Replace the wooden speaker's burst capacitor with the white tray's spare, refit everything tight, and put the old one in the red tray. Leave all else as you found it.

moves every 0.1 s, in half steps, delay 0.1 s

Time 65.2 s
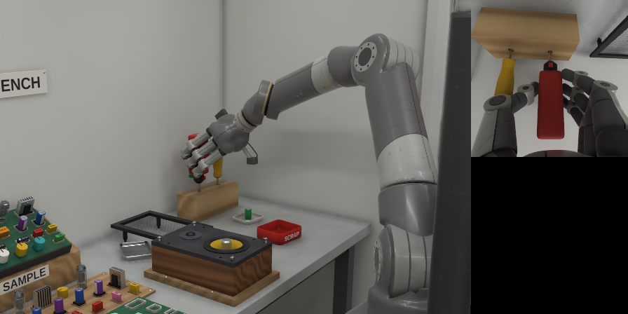C513 R476596652436565540444497417035t500472674i530529678m500530678r470529678e570522544

hold
Rt500519493i500488497m500488497r500488497
Rt500499500i500499500m500499500r500499500
Rt500499500i500501500m500501500r500501500
R500500500t500498500i500503500m500503500r500503500
Rt500498500i500504500m500504500r500504500
Rt500492501i500509500m500508500r500509500
Rt500486501i500511500m500510500r500512499
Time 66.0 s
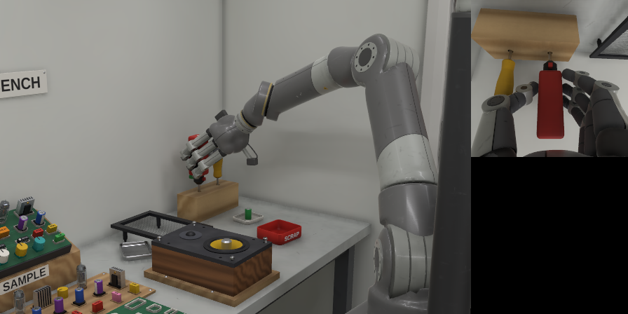C513 R476596652436566540444497417043t500468674i530533678m500534678r470533679e570522544

Rt500488501m500508500r500509499
hold
Rt500497501r500501500
R505496497
R514486490
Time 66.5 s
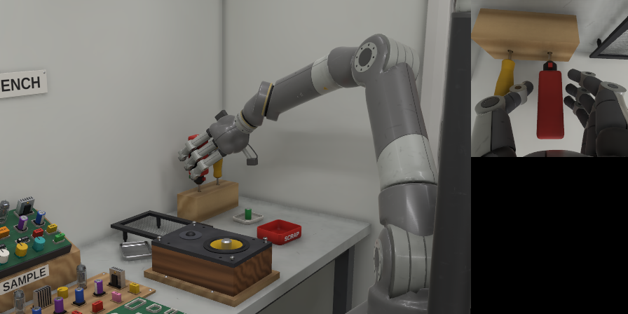C513 R476596652436566540444496417064t500456675i530542678m500542678r470543678e570522543

R525472484
R536462479
R538462477
R530468480
R518482488
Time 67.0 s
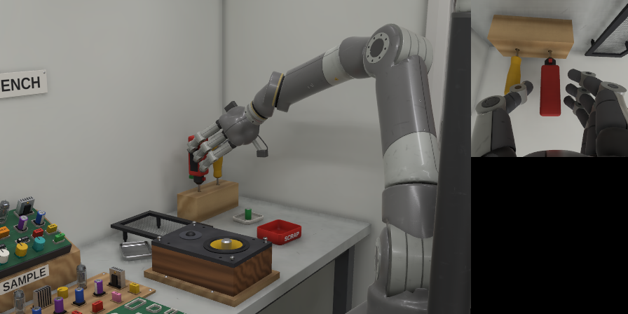C513 R484588647436565540444497417064t500456676i530543678m500542678r470542678e575516535

R505494497
hold
R500500500
hold
R501500487499500496500t500491500i500508500m500508500r500508500
